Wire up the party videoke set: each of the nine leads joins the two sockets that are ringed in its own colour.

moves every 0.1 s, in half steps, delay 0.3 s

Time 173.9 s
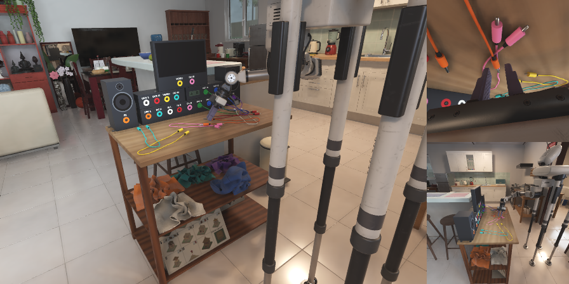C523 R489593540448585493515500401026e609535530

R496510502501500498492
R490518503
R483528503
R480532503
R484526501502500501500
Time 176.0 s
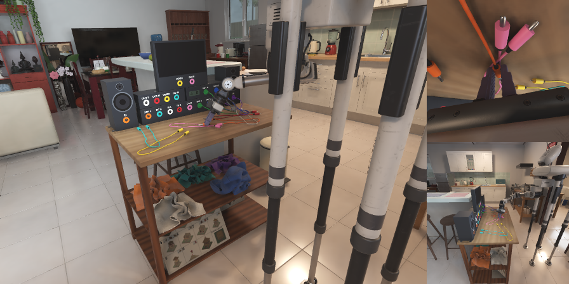C523 R485600541448585493514501401012e605540531

R457450499499522502500
R438452497500528500500
R421460497500532500500
R406470497502536501500e405488540
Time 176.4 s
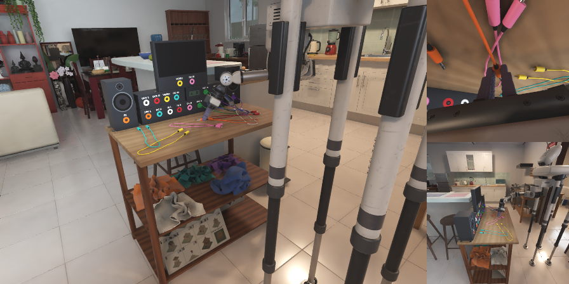C523 R482592541448585497505500400012e603536533

R399482497500538503500
R394492498502538501500
R391500498500538500500
R387504496502538501500e366510512
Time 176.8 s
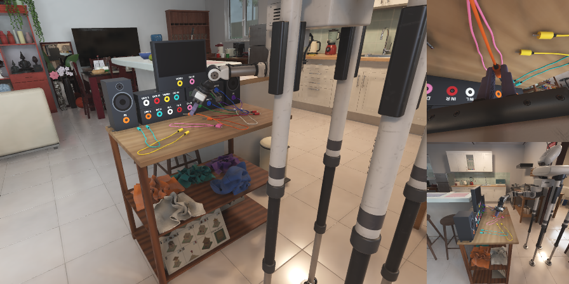C523 R465585540448585510482501402012e589534540

R389506497500540503500e366506502
R391504498502540501500e365504492
R399508504500538500500e374504484
R408514508500538500500e384506476
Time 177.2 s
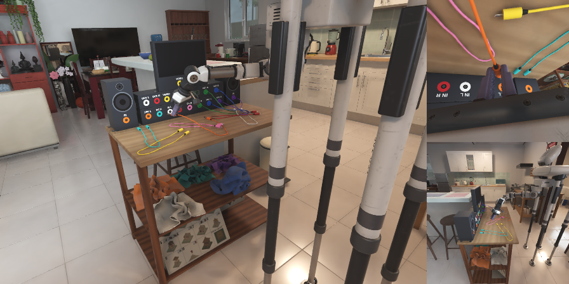C523 R443585540453585523457501410012e563535545

R424520514502538501500e404508473
R437524516502534501500e419508472
R453526521502530501500
R470524521500524500500
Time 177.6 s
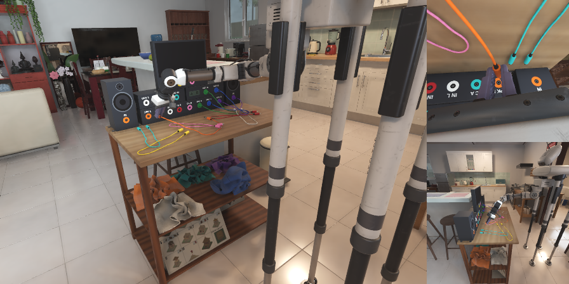C523 R424587541461585535434501424012e537536542

R483520517500518500500
R491514513499512502500
R494508508
R498504503500502500500
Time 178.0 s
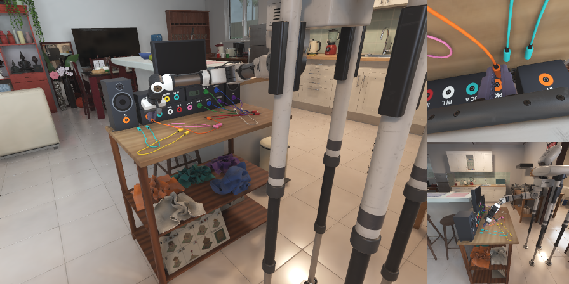C523 R415592544468585542421501439012e523538537

hold
hold
hold
R503496507
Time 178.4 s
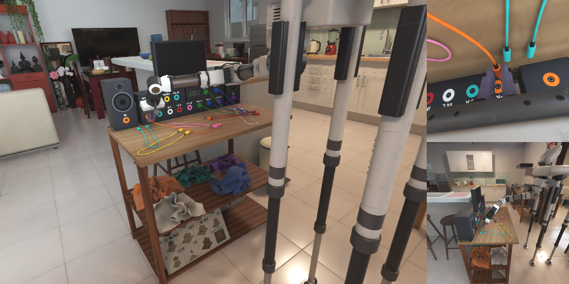C523 R414594546470585543419501442012e521539536

R505492513497500500500
R504490522
R500492527497502498500
R495494528498502499500
R488496523
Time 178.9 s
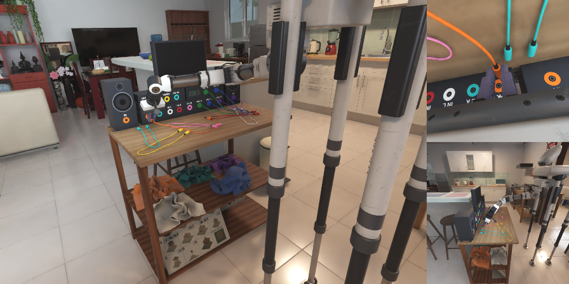C523 R414593547470585543419500442012e521539536

R485500521
R485500521e486490495
R485500521
R485498524503500502500
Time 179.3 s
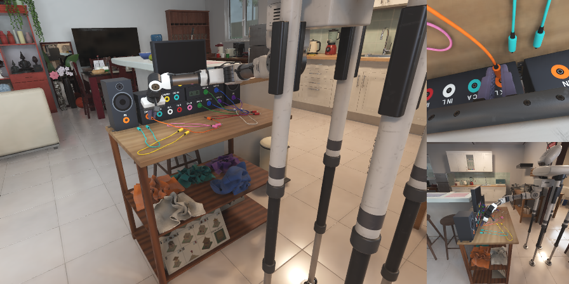C523 R414592552470586542418500443012e521538536

R484498523
R483498524507500505500
R481498526
R485498524507498505500
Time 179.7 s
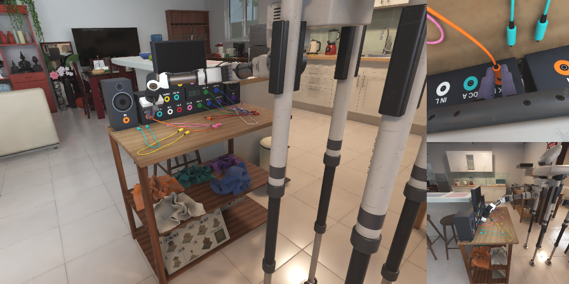C523 R411592555471586541418500443012e518537535

hold
hold
R495498507502500504500
R499498502500500503500
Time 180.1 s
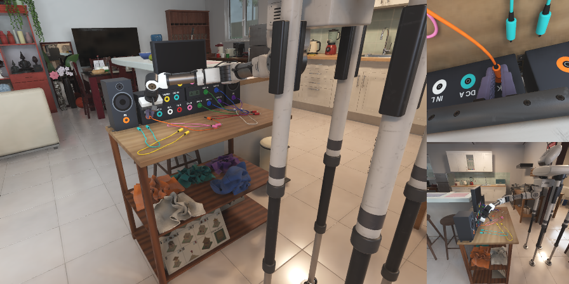C523 R409592558471586543418500443012e517537534

R501498498499500502500
R501498498500500500514
hold
R501498498500500500500
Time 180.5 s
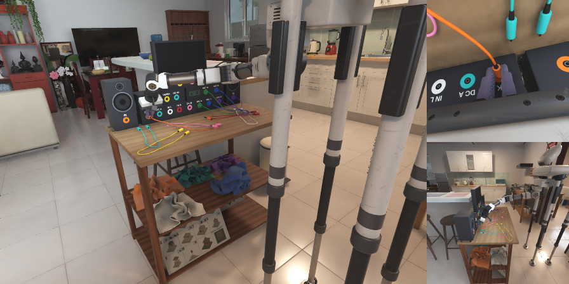C523 R409592558470586542418500442012e517537534

hold
hold
R501496498
R503492495
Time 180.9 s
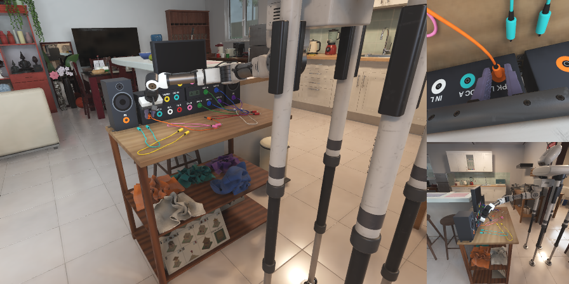C523 R409592557470586542418500442026e517537534

R509484487499498502500
R517478480
R530470475500498500500e529484518
R543468471500496500500
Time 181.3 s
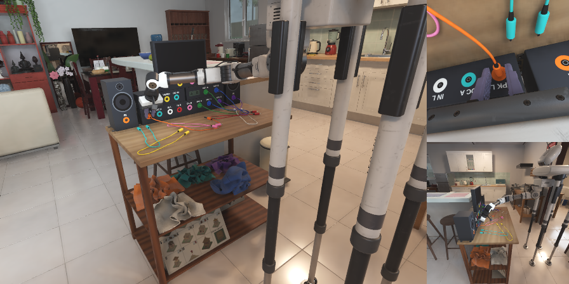C523 R410591557470586542418500442026e518537535

R559472473500494500500
R574478479500494500500
R589486492500492497500e588498528
R599494502498492499500e599496526
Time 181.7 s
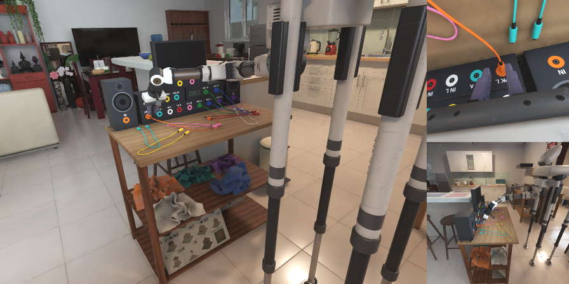C523 R417585551468586541420499440026e524535538

R606500514500492500500
R609504519500492500500
R611508523500492500500e621510506
R613508524498492499500e622504498
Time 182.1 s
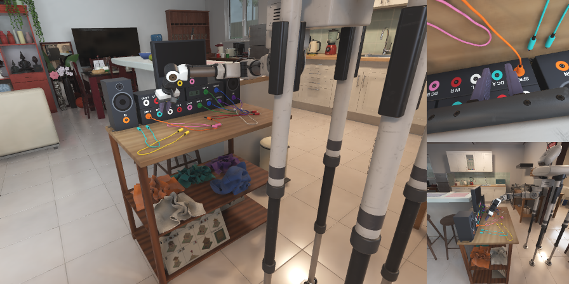C523 R432582550467586540423499437026e540534543

R614508523500492497500e625502491
R611506523500492500500e622502481
R610506522500492500500e620502473
R610508522500492500500e619500464
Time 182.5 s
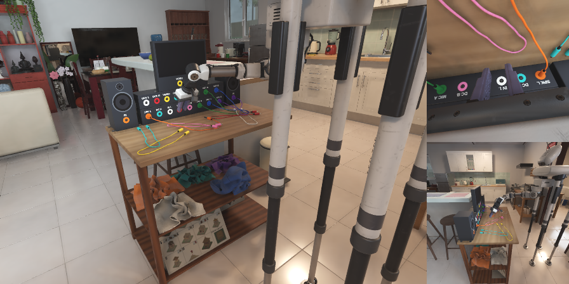C523 R457583554464585538427499432026e565536545

R603512522500492500500
R590516522500492500500
R569522520500492500500
R552526520500492500500
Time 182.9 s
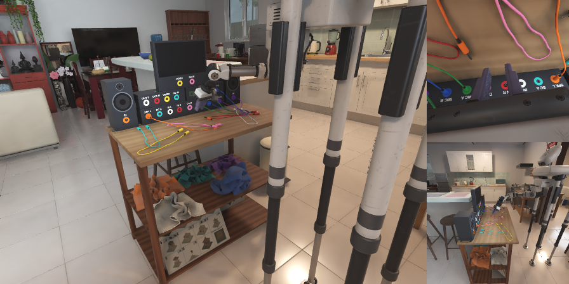C523 R479584559461585536431499428026e589536540

R533530516
R518526513500496500500e515504489
R504522508
R498516506501498498500
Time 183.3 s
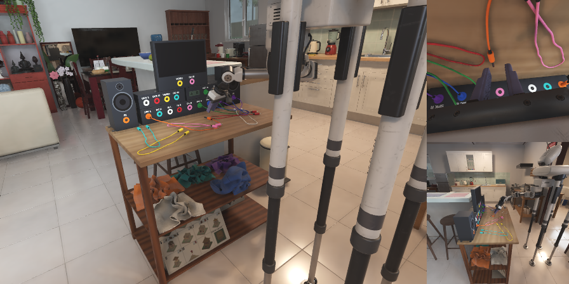C523 R492589563459585534435499424026e605538532

hold
hold
hold
hold
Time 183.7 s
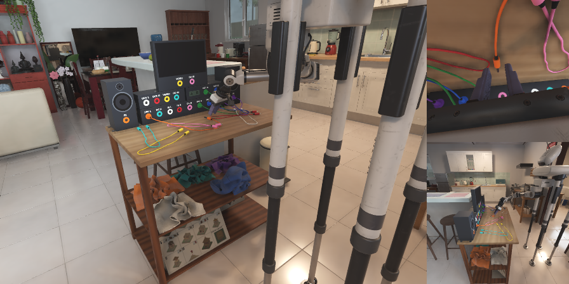C523 R493593564459585533437499423026e607539530

hold
R498506503500504500492
R494514508500510500500
R489524512500516500500
R486530512500518500500
R486530512500514500500
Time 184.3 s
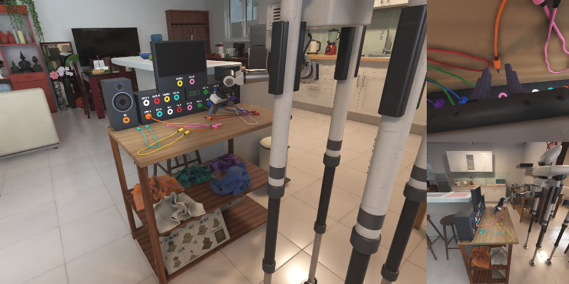C523 R493593565459585534435500424025e606540530

R489526512500510500500
R491518509
R495512507
hold
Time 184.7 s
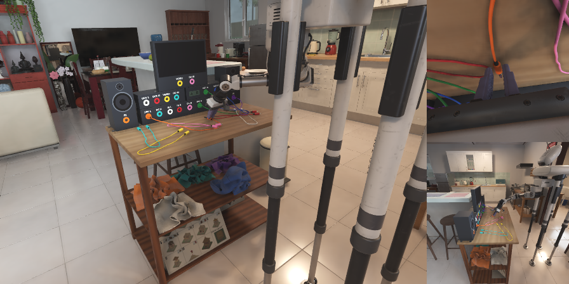C523 R490599567463585538428499431018e602544532

hold
R500502500498500499482
hold
hold
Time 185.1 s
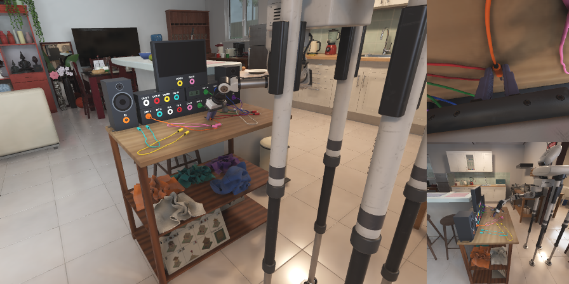C523 R489601568464585539426500432018e600546532

hold
hold
R501498498
R503490495e506486502
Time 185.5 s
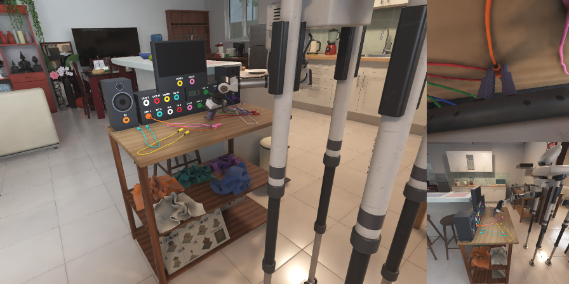C523 R490601568464585538426500432013e600546532

R508478486
R511464474
R517450458
R521438446500502500500
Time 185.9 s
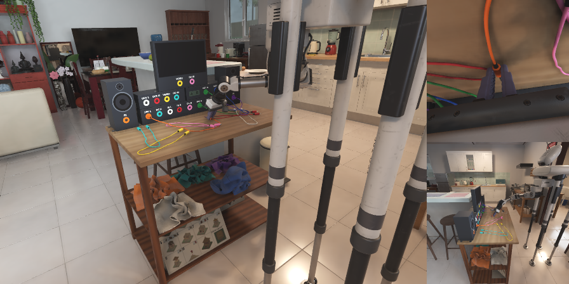C523 R490600568464585538426500432013e600545532

R518432434
R510430424500502500500e508468503
R493434417500502500500e487470515
R478438413500502500500e461474527
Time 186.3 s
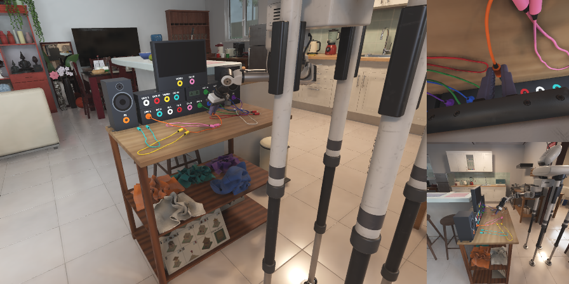C523 R494589559464585539426500433013e604541531

R457446413498502499500e434480541
R443454415498502499500e405480547
R425466422500504500500e381482550
R414474431e368486544
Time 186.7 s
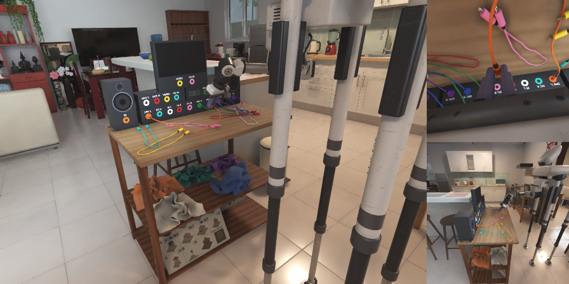C523 R492576542465585540425500434013e603536534

R403484443e361490533
R397492451500502500500e356492520
R389502460e361498509
R385506465499504502500e365498497
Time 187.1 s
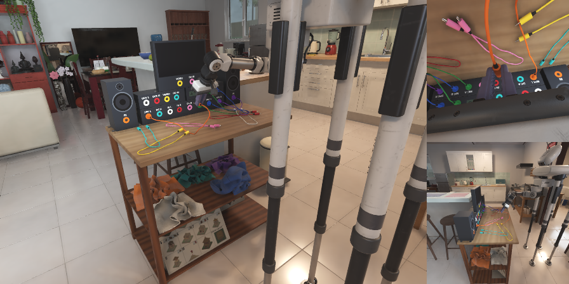C523 R477569527466585540424500435013e580532543

R383508468e372498487
R383510471502502501500e379500480
R383512478502502501500e387498473
R386518485e396498467
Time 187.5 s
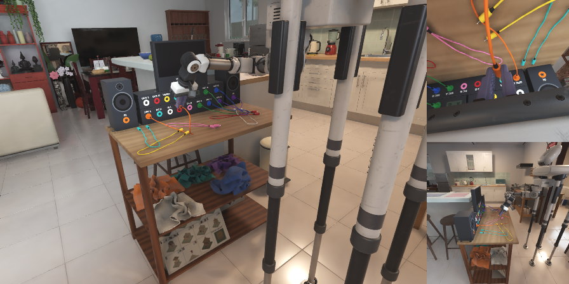C523 R455570519467585540422500437013e552531546

R387522496500502503500e410502465
R388528506500502503500e415504461
R390534517
R391538525502502501500
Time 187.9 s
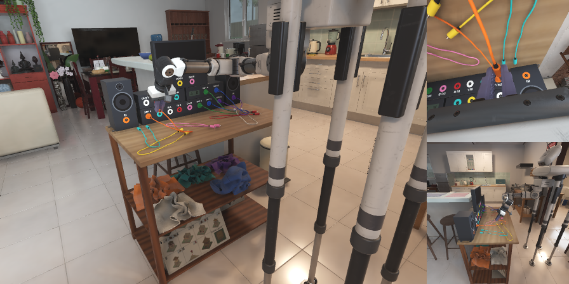C523 R431573515468585541421500438013e528530540

R398542533
R406544536502502501500e439510454
R420544539500502503500e450510460
R434540537e460512464
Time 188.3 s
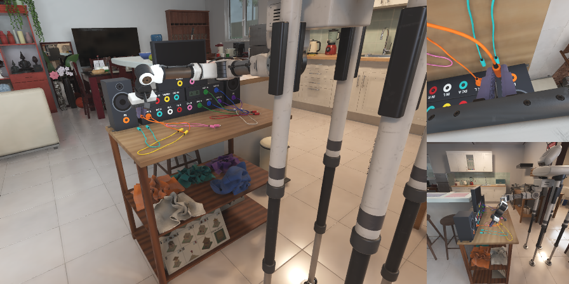C523 R409580518469585542420500440013e511532532

R453538535499502502500e469514471
R468530531
R483522524
R493512517
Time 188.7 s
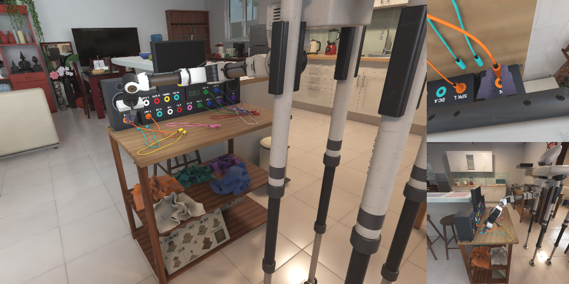C523 R394588524469585542419500441013e500534523

R497506508
hold
hold
hold
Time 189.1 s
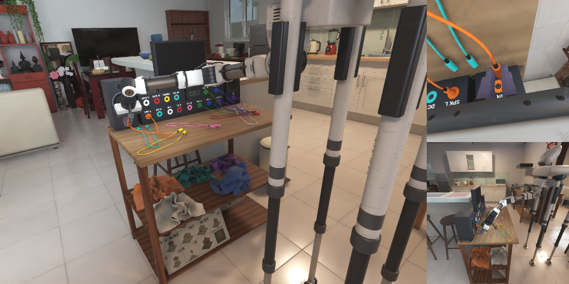C523 R390592528469585542419499442013e497536520

R501498508501502498500
R503496517503502500500
R501494526503502500500
R498494530
R492494529
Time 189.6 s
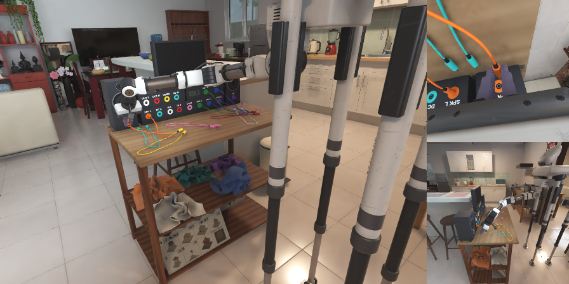C523 R390592529470585543418500442013e497536520

R487498525
R484498523
R484498523
R485498521502500501500
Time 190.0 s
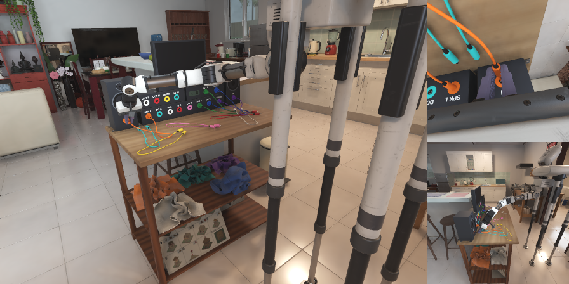C523 R389591535470585544418501443013e497536520

R487498522
R485498524505500503500
R484498526
R484498526507500505500
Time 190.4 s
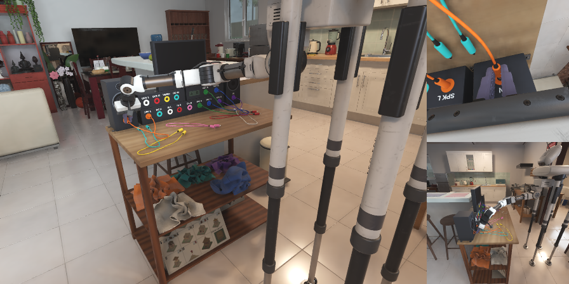C523 R387591538470585543418501443013e494535517

R488498521
R490498517
hold
hold
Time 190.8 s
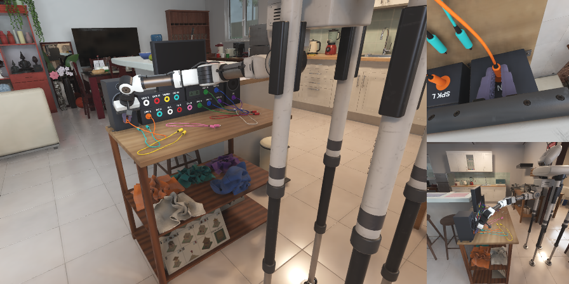C523 R385591541470585544418501443013e492535515

R496500509504500505500e503494507
R500500503500500503500
R502500501
R503500500500502500510
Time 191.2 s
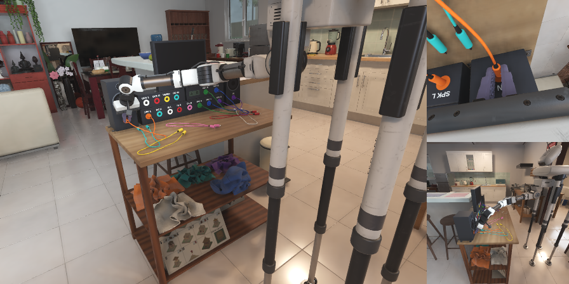C523 R385591541470585544418501443013e492535515

hold
hold
hold
hold
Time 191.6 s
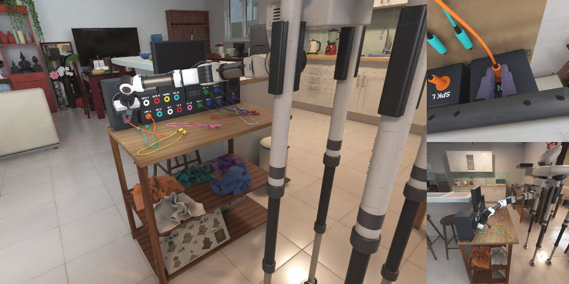C523 R385591541470585544418500443013e493534516

R502496497499498502500
R505490493
R510482485499496502500
R518476478500494500500
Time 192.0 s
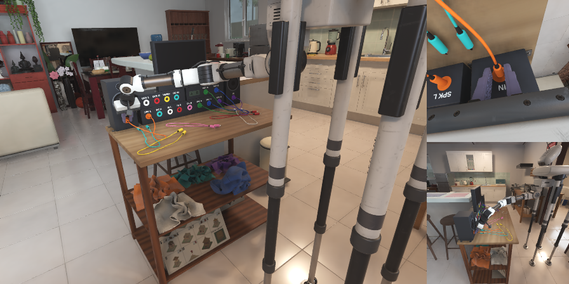C523 R385591541470585544418500443023e493534516

R533472474500492500500
R547470472500488500491
R566474476500484500500e567494558
R580482484500480500500e585498563
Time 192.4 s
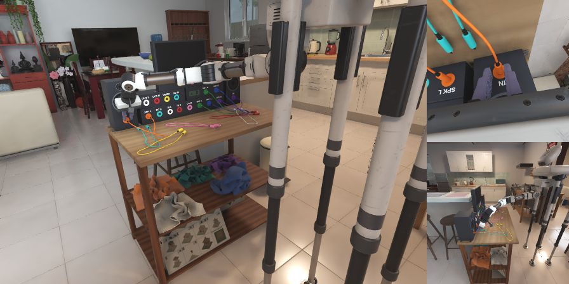C523 R388587537468585543420500440023e496534520

R596494500498478499500e601504565
R605502511498478499500e612508560
R613510521500478497500e621508554
R613514527500476497500e625510545
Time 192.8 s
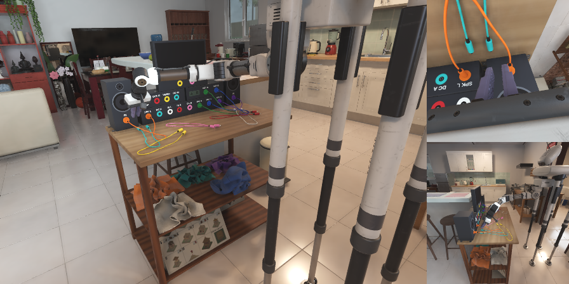C523 R402582533462584539427499431014e509533530

R608518531500476497500e625512535
R597522530498476499500e619514523
R577528526498478499500
R558530522500480500500
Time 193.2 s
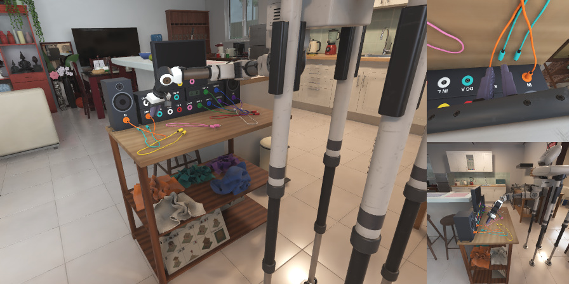C523 R424583537457584532439500420014e533534541

R537532517500482500500
R518530513500486500500
R503524510501490498500
R498518506
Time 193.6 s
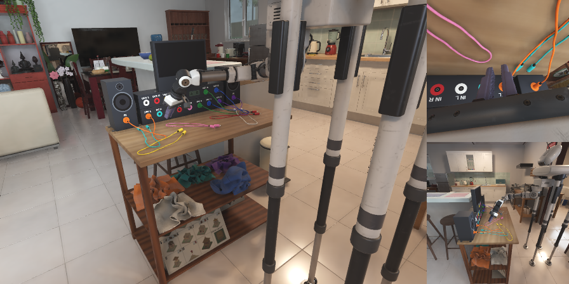C523 R438589542452584525452499412014e553538544

R496508502500498500500
hold
R500500500
hold
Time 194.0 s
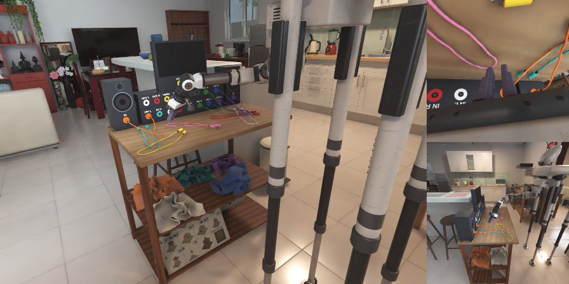C523 R439593544451584523457500410014e557540544

hold
R495510504
R489520509500500497500
R483532513e480506498
R480538515e475508497
R483532510
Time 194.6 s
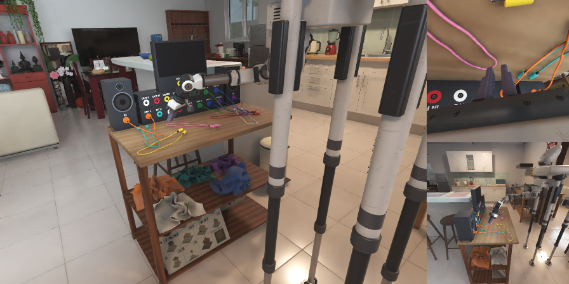C523 R438594544451584523457500410014e557541544

R488520506
R493508503
R497504500
R499504502500502500496
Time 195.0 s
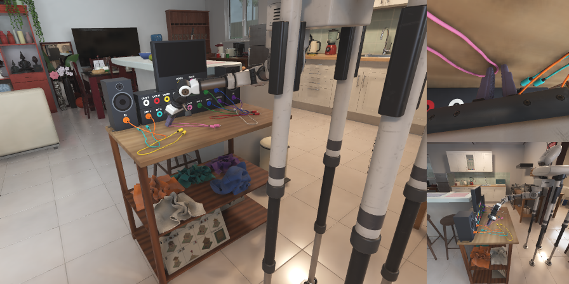C523 R435601547452585522457500410014e553542543

hold
hold
R499504502500500500497
hold
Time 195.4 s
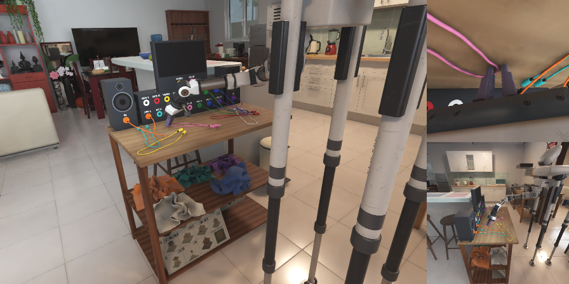C523 R435601547452585523457500410014e552543543

R500504503500500500497
hold
hold
R500502503
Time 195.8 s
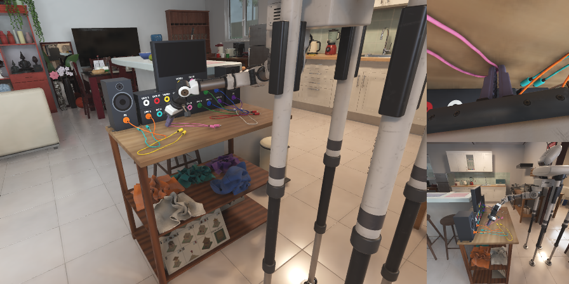C523 R434601546452585522457499410003e552543543

R502498501
R504488498501500498505
R506474495498500496500
R509458491496500492500
R511444491493500485505
R514428490491500481500e479442509
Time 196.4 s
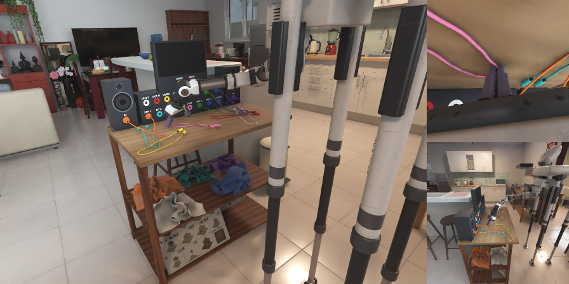C523 R435601546453585522457500410003e552543543

R517410490489500477500e474430509
R517400490487502473500e467420506
R515394489486502468500
R514392490483504468500
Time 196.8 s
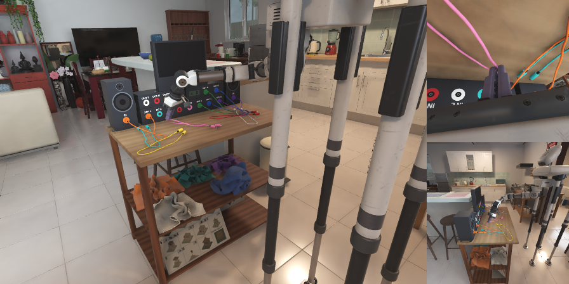C523 R437590545460590519457500410003e550535545

R513394492485508472500
R512404494488516479500e461436489
R507412493490520483500e465438487
R503422495494526488500
